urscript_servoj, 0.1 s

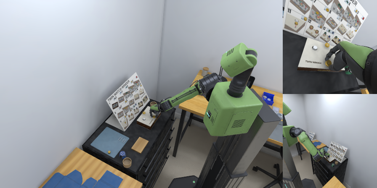R joints -31 45 109 -69 89, 296 -451 950, -1 -1 -100, 46 -89 1, 1, tips 2 35 124, 28 56 125, 7 44 69, -10 42 61. Torso joints 926. Base. Camera 602 623 2147, -14 -74 -66, -99 17 2
servoj([-0.5333, 0.7807, 1.9033, -1.2075, 1.5535])
rq_move(253)
set_thumb([0.002, 0.035, 0.124])
set_index([0.028, 0.056, 0.125])
set_middle([0.007, 0.044, 0.069])
set_ring([-0.010, 0.042, 0.061])
set_torso([0.926])
set_base([0.000, 0.000, 0.0000])

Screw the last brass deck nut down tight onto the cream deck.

servoj([-0.5329, 0.7820, 1.9020, -1.2066, 1.5540])
rq_move(255)
set_thumb([0.013, 0.042, 0.123])
set_index([0.024, 0.047, 0.123])
set_base([0.000, 0.000, -0.0003])
